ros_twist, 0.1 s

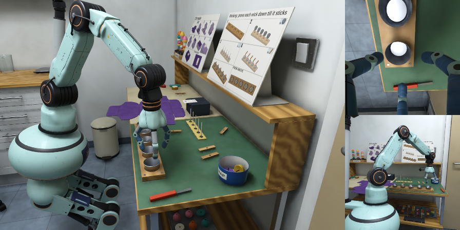R 329 -373 98, 0 0 -100, 85 -53 1, 70, tips 0 -43 146, 37 21 147, -37 21 146. Base. Camera 249 -1064 503, 19 91 -38, 98 -21 -1

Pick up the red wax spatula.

twist: {linear: {x: 0.003, y: -0.096, z: 0.005}, angular: {x: -0.04, y: 0.06, z: 1.38}}
gripper: {position: 0.071}
thumb: {thumb_x: 0.000, thumb_y: 0.000, thumb_z: 0.000}
index: {index_x: 0.000, index_y: 0.000, index_z: 0.000}
middle: {middle_x: 0.000, middle_y: 0.000, middle_z: 0.000}
cmd_vel: {linear: {x: 0.000, y: 0.000}, angular: {z: 0.00}}
